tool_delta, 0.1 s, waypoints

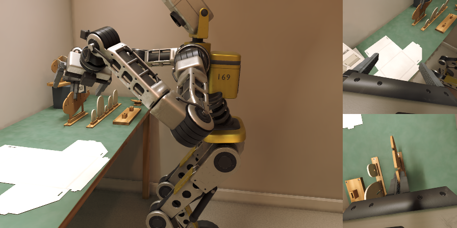R -458 322 1362, -4 94 -34, -99 0 12, 4. L -264 167 826, -50 65 57, 85 27 45, 110. Base. Camera 443, 1 28 96, 100 -4 0

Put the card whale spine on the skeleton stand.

R510500472499501500496 L501500501 B500500499
